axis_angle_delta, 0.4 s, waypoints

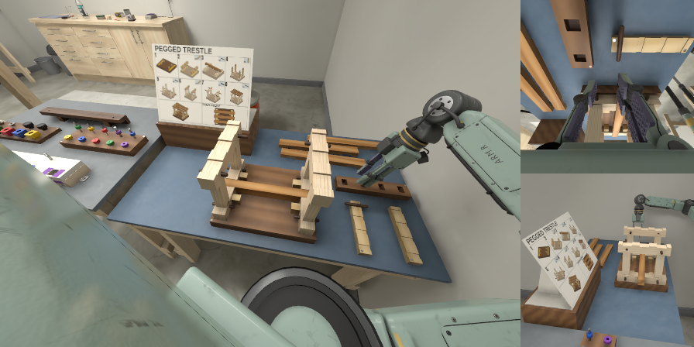R 708 -56 150, -11 29 -95, -93 -36 0, 34. Base. Head 31 49. Camera 223 41 574, 56 34 -75, 52 -85 0

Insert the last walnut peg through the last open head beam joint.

position: -0.8 -6.0 -7.5; rotation: -0.96 0.23 0.15 0.3
base: 0.0 0.0 0.0
